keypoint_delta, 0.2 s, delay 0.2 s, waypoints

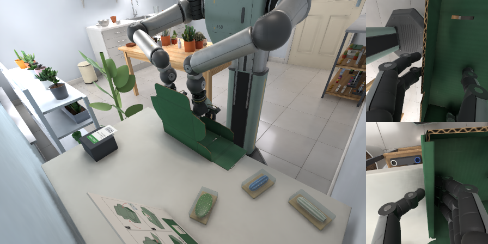R -93 554 790, 0 99 -11, 71 -8 -70, 7, tips 0 -12 141, 23 14 143, 0 13 147, -23 12 150. L 64 551 751, 17 97 17, -71 24 -66, 61, tips 0 76 144, 23 -19 149, 0 -2 144, -23 -22 147. Base. Camera 1386, -5 58 81, 100 9 0

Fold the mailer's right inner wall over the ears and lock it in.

R494446495491500528510502508t500492502i500507502m500508499r500505498 L500514495523496520501494499t500489504i500499500m500504498r500500500 B500500500
